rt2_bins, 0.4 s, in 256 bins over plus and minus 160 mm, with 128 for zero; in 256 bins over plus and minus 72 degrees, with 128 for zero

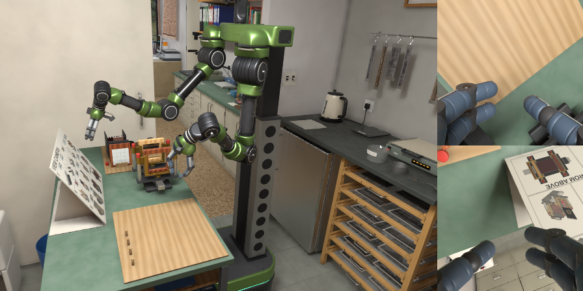R 737 -122 1063, 37 19 -91, 12 96 24, 28, tips 0 -23 146, 12 22 147, -12 22 147. L 432 328 1039, 26 1 -97, 74 -64 19, 25, tips 0 22 145, 12 -21 147, -12 -21 147. Base. Camera 723 1384 1605, -37 -85 -38, -92 39 4

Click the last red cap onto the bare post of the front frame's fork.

0 100 98 59 116 154 138 199 128 128 128 128 128 128 128 128 128 128 128 128 128 128 128 204 128 128 128 128 128 128 128 128 128 128 128 128
